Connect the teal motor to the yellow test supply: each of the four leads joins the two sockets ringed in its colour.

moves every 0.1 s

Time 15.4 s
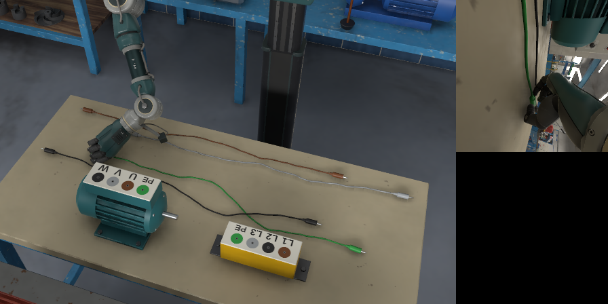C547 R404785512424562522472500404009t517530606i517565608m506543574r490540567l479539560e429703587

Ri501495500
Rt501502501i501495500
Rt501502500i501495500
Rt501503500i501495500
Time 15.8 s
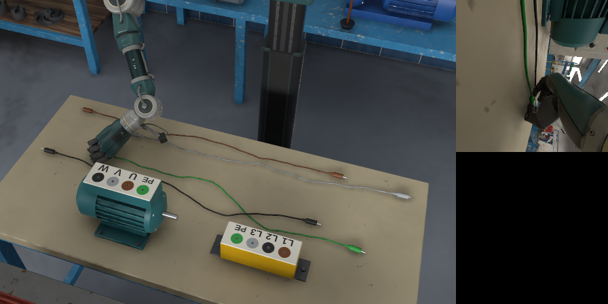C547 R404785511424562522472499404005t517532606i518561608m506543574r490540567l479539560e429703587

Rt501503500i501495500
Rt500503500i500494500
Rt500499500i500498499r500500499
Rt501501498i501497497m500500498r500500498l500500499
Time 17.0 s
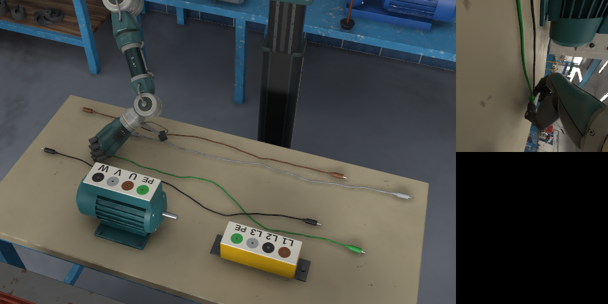C547 R404783512424562522472500404002t518534606i518559608m506543567r491540559l479539554e428701588

R501479501t500501499i501497499m500501498r499501499
R501482500t500502499m500501500r499502500l500501500
R501488501
Rm500500501
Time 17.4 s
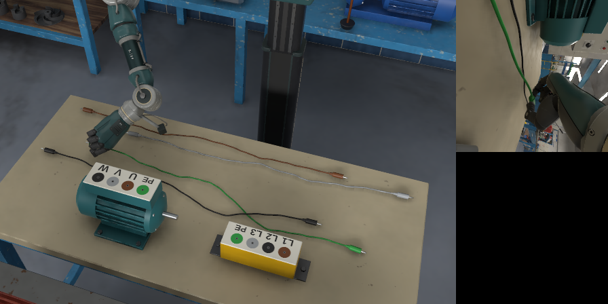C547 R404776512424562522472500404003t518534606i519559608m506544566r490541559l478541553e426697589

hold
R501499500
hold
Rt500503499i500496498m500500501r500500501l500500501
R503496499499501499500t500505498i500494497m500500499r500501500l501500500
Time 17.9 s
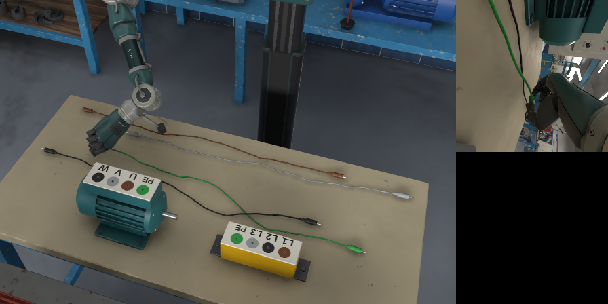C547 R404776512424562522472500404002t518534606i519559608m506544566r490541559l478541553e426697589

R504493497497502498500i501494497m500500498r500501498l500501499
R507487494495503496500t500506497i501493497l500501498
R510483490493505493500m500501498r500501498
R512477486491507491500l500500499
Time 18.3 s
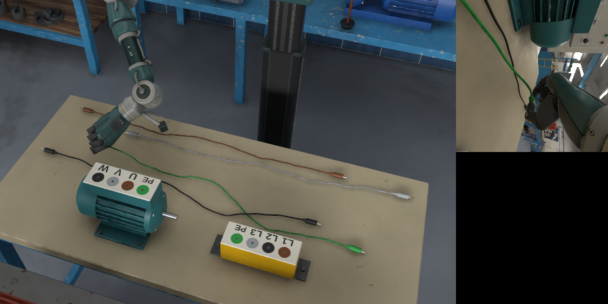C547 R407771509429568521468495406002t517534606i518558608m506545564r490542557l478542552e425696589

R514473484489508489500
R516471483488508488500
R516470483487508488500
R516470482487509488500
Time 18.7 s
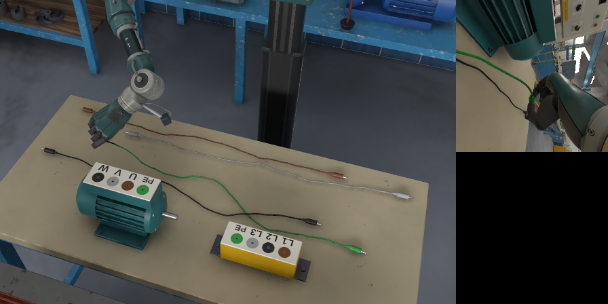C547 R413760501444582515455486412003t517534606i518558608m506545563r490543557l478542551e424693588

R516471483488509488500
R516472483488508488500e499494494
R516471483487508488500e499493494
R515471483487509489500
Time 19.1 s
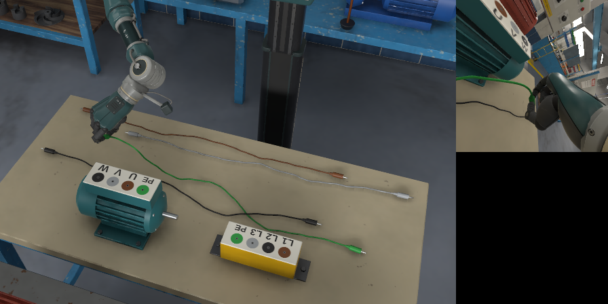C547 R420749493461592505441480422003t517534606i518558608m506545563r490543557l478542551e424691586

R516471483488509488500
R516472483488508488500
R515472484487508488500
R516472484487508488500
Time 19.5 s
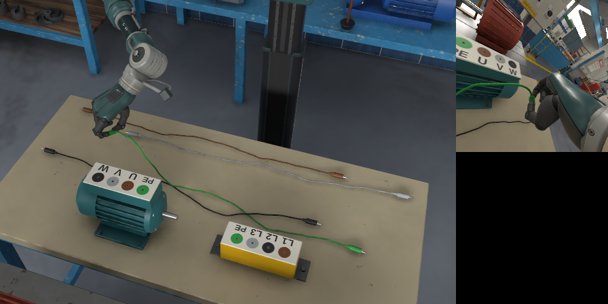C547 R426737485478597491428478434003t517534606i518558608m506545563r490543557l478542551e424691583

R516472483488509488500
R517476481488509489500
R517481479488508489500
R517487476487508488500e507505484
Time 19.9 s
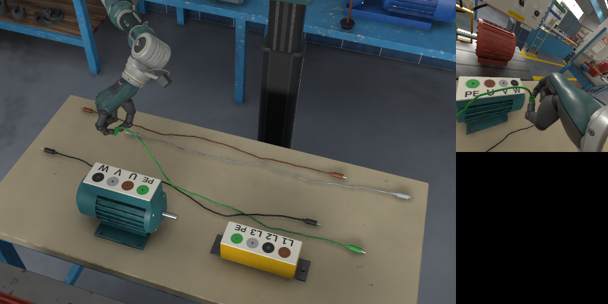C547 R433727476492597476417480447003t517534606i518558608m506545563r490543557l478542551e427692578

R518492474487509488500e509507482
R519497472487509489500
R519500469487508489500
R519502468488508488500
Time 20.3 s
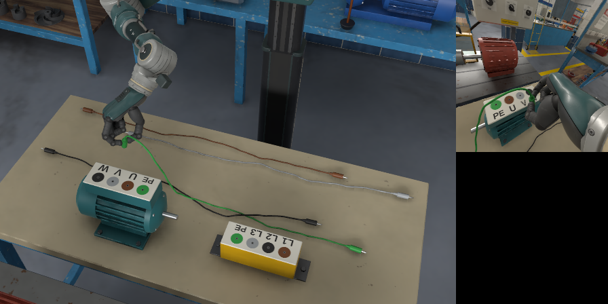C547 R441725463505591458408487462003t517534606i518558608m506545563r490543557l478542551e432697569

R519502469488508488500
R518503472488507490500
R516504475490506492500
R513504480493505494500
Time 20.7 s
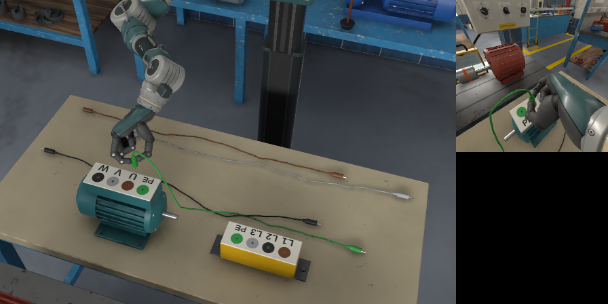C547 R448727450513581443404497473003t517534606i518558608m506545563r490543557l478542551e439703561

R509504485495504496500e510503488
R506504491497502498500
R503502496
R502501499
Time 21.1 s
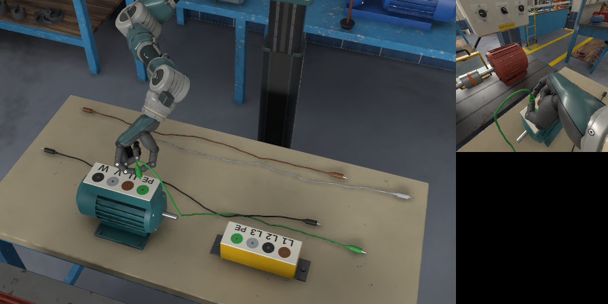C547 R450728445514578439403499477003t517534606i518558608m506545563r490543557l478542551e442704557

hold
hold
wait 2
R501501501
R502504501499500500500
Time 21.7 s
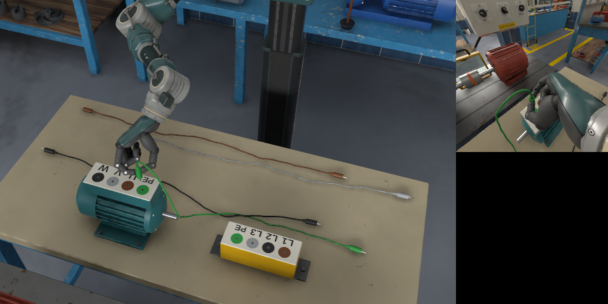C547 R450729444514578439403499477003t517534606i518558608m506545563r490543557l478542551e442704557

R502509501498500501500
R503512501498500501500
R502512500498500501500
R502512500498500501500
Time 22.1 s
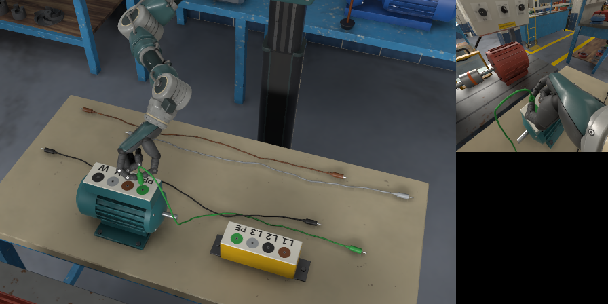C547 R451734444513576437403497477003t517534606i518558608m506545563r490543557l478542551e443706558

R502511501
R502510501
R501507501
R501504501
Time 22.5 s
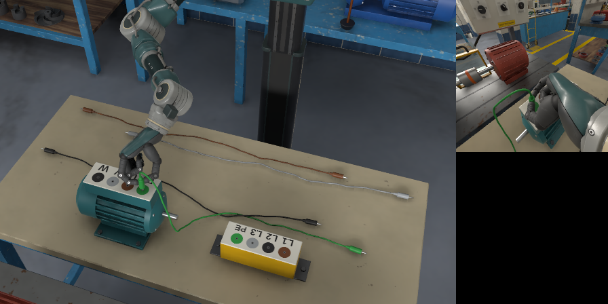C547 R451738444513576436403497477003t517534606i518558608m506545563r490543557l478542551e444708559

hold
hold
hold
hold
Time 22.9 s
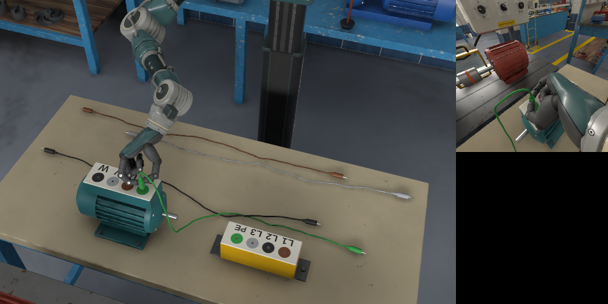C547 R451738444513576436403497477003t517534606i518558608m506545563r490543557l478542551e444709559

R501502501t501509496i502490494
R501504501t501511495i502488493r500500499
R501505501t501514493i503486491
R502506501t502517491i504484490
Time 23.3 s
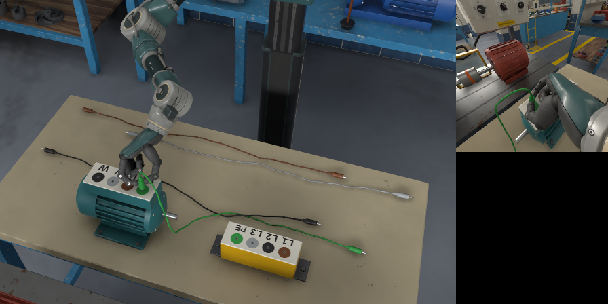C547 R451739444513576436403497477003t518534606i518558608m506545563r490543556l478542551e444709559

R502507501t502519489i504482488
R502505501t502521487i504480486
R502502501t502523485i505478484
R502499500t502519489i504482488
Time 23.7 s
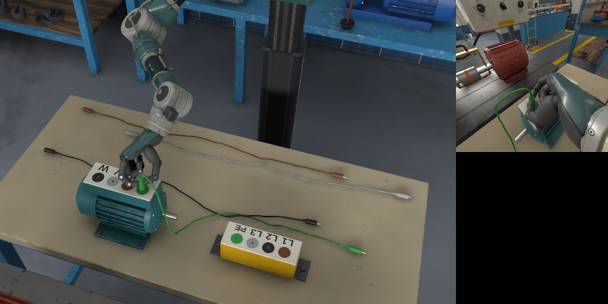C547 R451740444513576436403497477002t518534606i519558608m506545563r490543556l478542551e445709559

R502498500t501507497i501493497
Rt500499500i500501500
Rt500498500
Rt500497501i499502500
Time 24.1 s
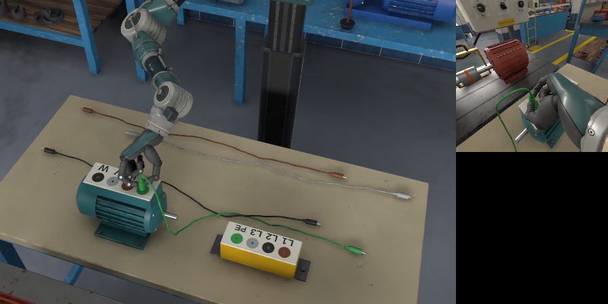C547 R451740444513576436403497477005t518533606i518560608m506545563r490543556l478542551e445709559

Rt500497501i499502500
Rt500498500
Rt500500499i500502499m500500501r500500501l500500501
R501498501t500499499i500503499m500499505r500500503
R501493501t500497500i500504500m500500506r500499504l501498505
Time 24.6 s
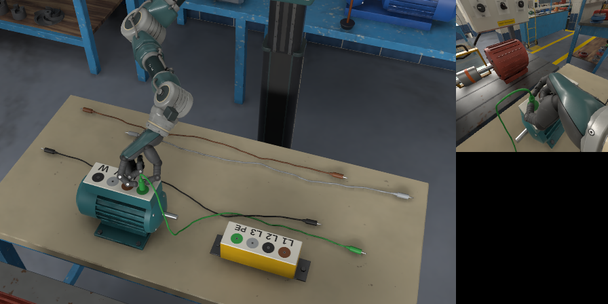C547 R451740444513576436403497477008t518531606i518563607m506545565r490543557l478542552e445709559

R501488500m500500506r500498506l501499503
R501487500m500500505r500498505l501497504e497493497
R501489500m500499504r500500503l501498503
Rm500499503r500500502
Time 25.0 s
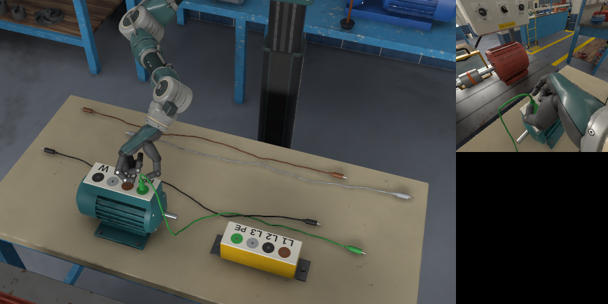C547 R451736444513576436403497477012t518528606i518565608m506544572r490541563l479539556e444707559

Rr500500502
R502499501l500501501
Rt500505500i500495500r500500502l500501502
hold
Ri500495500
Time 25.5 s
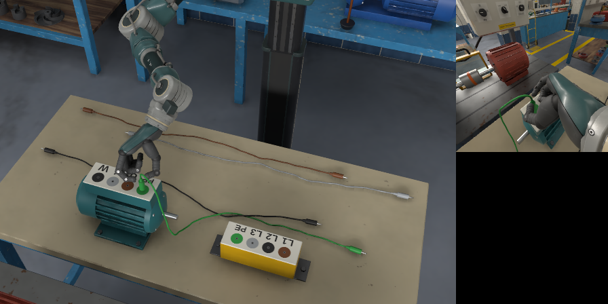C547 R451735444513576436403497477007t518531606i518562608m506544574r490541566l479539560e444707558

Rt500502500i501496500
Rt500502500
Rt500502500i500498500
Rt500503500
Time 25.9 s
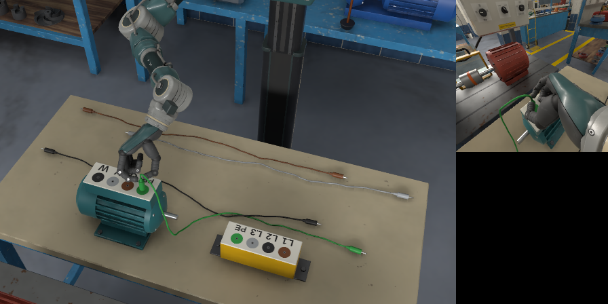C547 R451735444513576436403497477001t518535607i518558608m506544574r490541566l479539560e444707558

Rt500502498i500496498r500500499l500500499
Rt500501500i500499500
Rt500501499i500498499
R501501501t500500501i500501501
R501505501i500501500r500500501l500500501
R501508501
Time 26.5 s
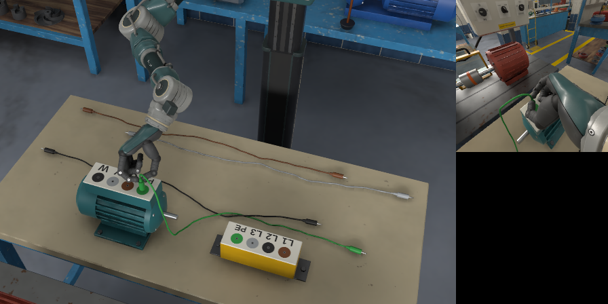C547 R451736444513576436403497477000t518536606i519557608m506544574r490541566l479539559e444707559

R501509501
R501511502
R501513502t498499501
R501514501
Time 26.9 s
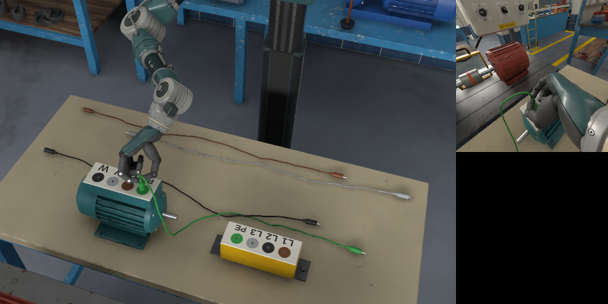C547 R451737444513575435403496477000t520537605i519557607m506544574r490541566l478539560e444708559

R501516501t498501500i500498500m500500499r500500499l501500499
R501513501t498504499i500496499m500500497r500500497l501500497
R501515501t499507498i501494498
R501516501i501493498m500500497r500500497l501500497
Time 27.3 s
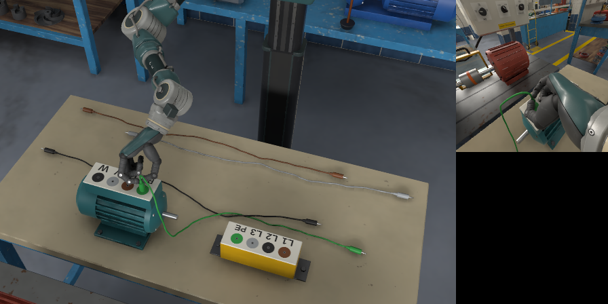C547 R451738444513575435403496477000t520537605i519557606m506544571r490541564l479539558e445709559

R501517501t499508497m500500497r500500497l501500497
R501515500m500500497
R501511500i501493498m500500497r500500497l500500498
R501507500t499504499i500496499m500500499r500500499
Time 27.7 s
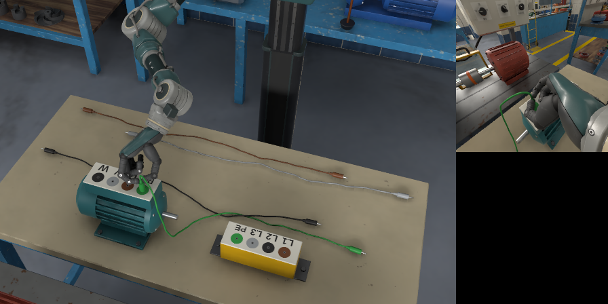C547 R451738444513575435403496477000t520536605i519557606m506544567r491540560l479539554e445709559

R501503500t501500500i500499500m500500502r500500501l500500501
R501501500t500499500i500501500m500500502
Rt500498500i500502500
Rt500497501i500504500r500500501
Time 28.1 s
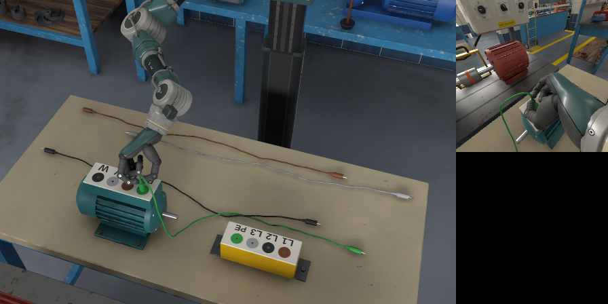C547 R451738444513576436403497477001t520535604i519557605m506544569r491540562l479539555e445709559

Rt500497501i500504501
Rt498493501i499507501m500500502r500500502l500500502
Rt497492502i499506501m500500504
Rt496493502i499504501r499500502l500500503
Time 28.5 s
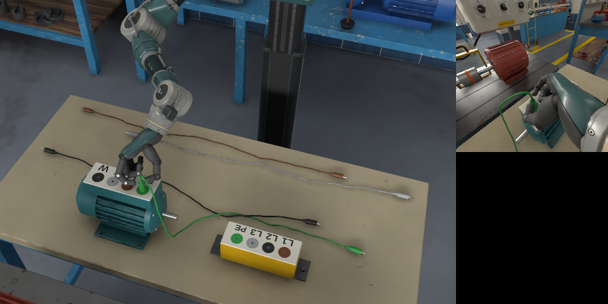C547 R451738444513576436403497477011t519528606i518565606m506544572r491540564l479539557e445709559

Rt498498501i499502501m500500503r499500502
Rt499501500
R502499501r500500501l500500501
Rt500501500
R502499501
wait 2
R501498504
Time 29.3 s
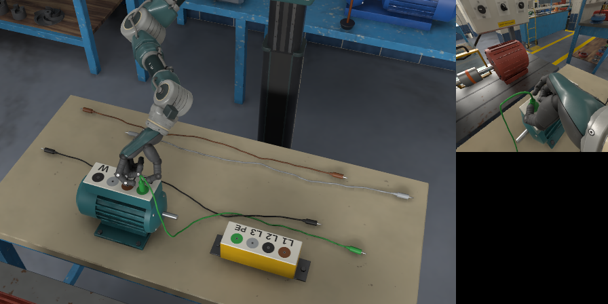C547 R451738444513576436403497477012t517528606i517566607m506544574r490540566l479539559e445709559

R500497507e494496504
R498495513
R495493519501500501500t500499500i500501500
R493493526502498502500
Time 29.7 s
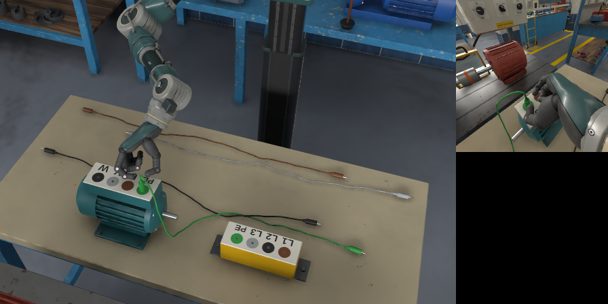C547 R450736449512576437403496477012t517528606i517566607m506544574r490540566l479539559e441708563

R490492531504497504500
R486494535507496506500t500499500
R484494536510494509500
R482496536513493510500e479479525
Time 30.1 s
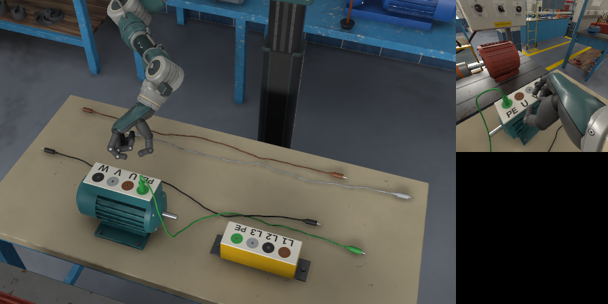C547 R444734463509583445405490470014t517527606i517567607m506544574r490540566l479539559e433703574

R481497537514493511500
R479496537514492512500
R480497537514492512500
R480497537514492512500
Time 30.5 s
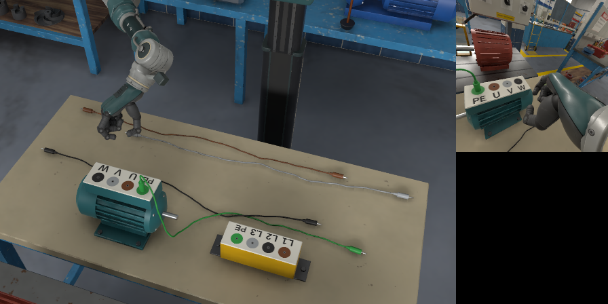C547 R434733480499593463411482457014t517526606i517567607m506544574r490540566l479539559e426695585

R481497537514492512500
R480497538514492512500
R481498538514492512500
R481501538513492512500
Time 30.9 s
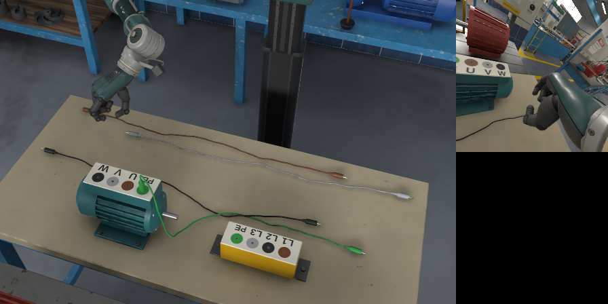C547 R425732496485597482421477443014t517526606i517567607m506544574r490540566l479539559e421686596

R481505537513492511500
R481512537514493511500
R481518538514493512500
R481523538514492512500
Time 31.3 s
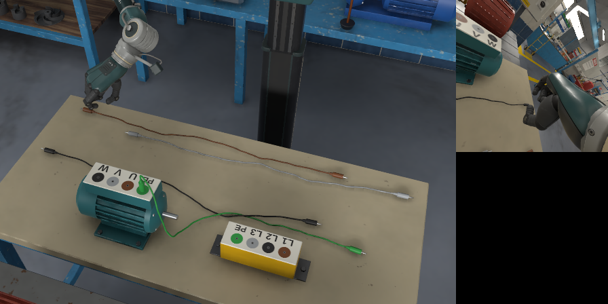C547 R416737513470595499432478430014t517526606i517567607m506544574r490540566l479539559e420679607

R481527538514492512500
R480529538514492512500
R480529538514492512500
R481529538513492512500
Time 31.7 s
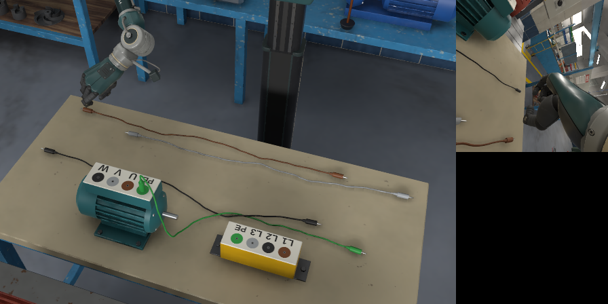C547 R407749529453587513445483418014t517526606i517567607m506544574r490540566l479539559e420675615

R482529539513492512500
R481529539514493512500
R481530538514493512500
R483530535512493511500
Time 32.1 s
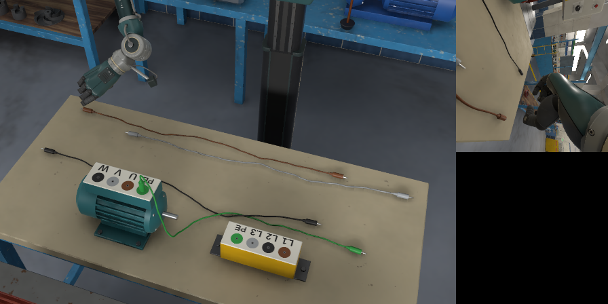C547 R397761546437574523457492410014t517526606i517567607m506544574r490540566l479539559e420674618

R485529532511493510500
R489527525509495508500
R493524517506497505500
R497518509503498503500
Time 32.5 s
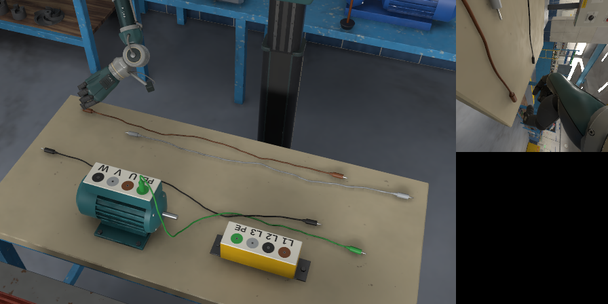C547 R391772557427563527465500406014t517526606i517567607m506544574r490540566l479539559e421678618

R500512503
R501506501
hold
hold
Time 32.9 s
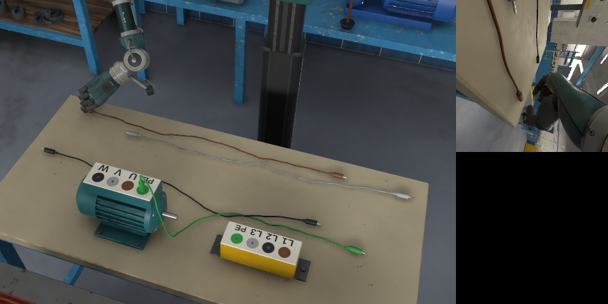C547 R391776557426562527466500406014t517526606i517567607m506544574r490540566l479539559e421680617

hold
R501502500
R501506500500499500500
R501511500500498500500
R501514500500497500500e501509494
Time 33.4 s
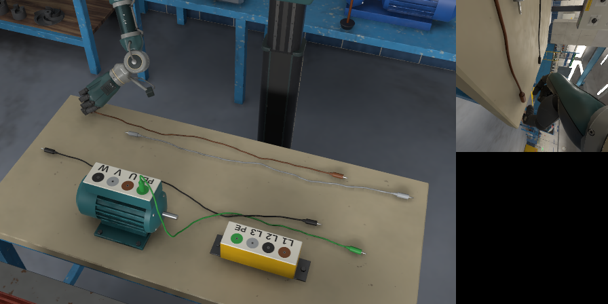C547 R391778557426562526467500406014t517526606i517567607m506544574r490540566l479539559e421682616

R502515500e501509493
R502513499
R501509501
R501505501
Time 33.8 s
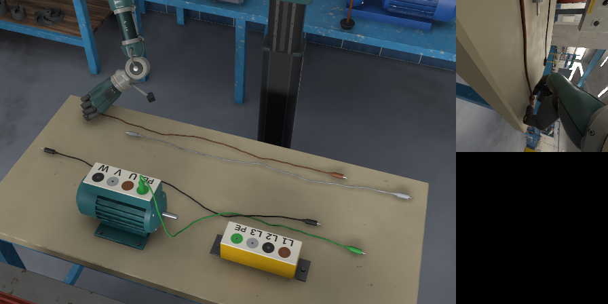C547 R391784557425562525468500405014t517526606i517567607m506544574r490540566l479539559e422686614

hold
hold
Rt501502501i500498501
Rt501504501i500496501
Ri500495500
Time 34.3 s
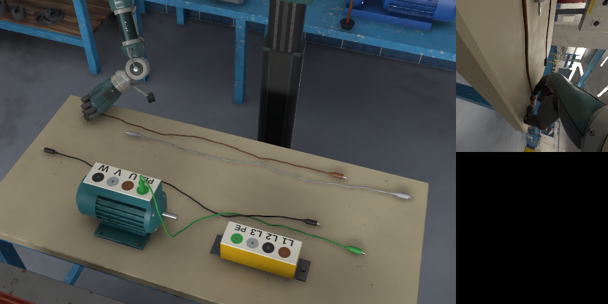C547 R391784557425562525468500405012t516528606i517566608m506544574r490540566l479539559e422686614

R501501501t501504500i501495500
Ri501495500
Rt501502500i501495500
Rt501502500i501495500
